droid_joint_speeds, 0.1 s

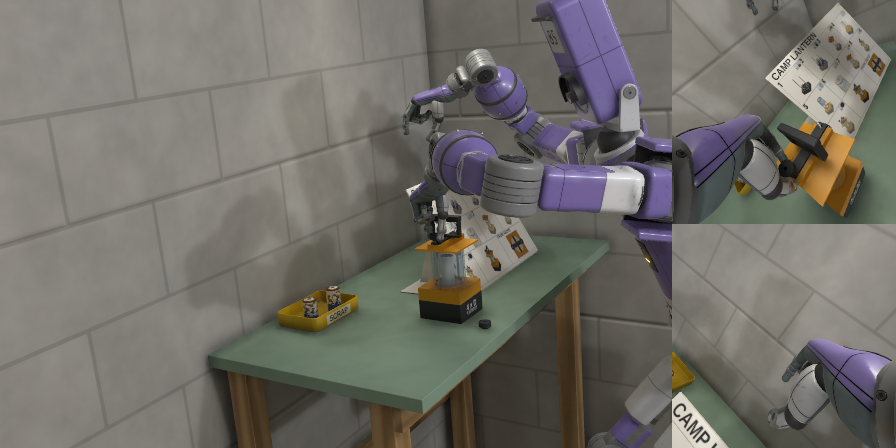R joints 113 79 -36 119 -115 97 -135, 465 -394 382, 32 -11 -94, 89 -30 34, 28, tips 16 17 124, 15 77 126, 6 44 74, -10 40 66. L joints 130 25 -88 106 88 -59 22, 468 -79 200, 0 0 -100, -46 89 0, 14, tips 15 -27 125, 15 -66 126, 6 -45 63, -10 -43 56. Torso joints 391. Base. Camera 588 1597 643, 5 -97 -23, -99 -3 -11

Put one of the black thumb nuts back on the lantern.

[0.07, -0.05, 0.02, -0.04, 0.00, 0.07, -0.03, 0.71, 0.000, 0.000, 0.000, 0.000, 0.000, 0.000, 0.000, 0.000, 0.000, 0.000, 0.000, 0.000, 0.46, -0.32, -0.31, 0.31, -0.78, -0.73, 2.58, 0.78, 0.000, 0.021, 0.000, 0.000, -0.019, 0.000, 0.000, 0.006, 0.030, 0.000, 0.016, 0.030, -0.018, 0.000, 0.000, 0.00]
